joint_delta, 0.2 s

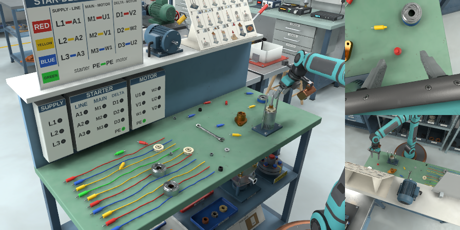R joints 31 -10 111 16 59 139, 576 -250 106, 42 3 -91, 6 -100 0, 71. Base. Camera -304 1097 811, 70 -53 -48, -60 -80 2

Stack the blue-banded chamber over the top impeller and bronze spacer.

R495561462502474497504 B500500500
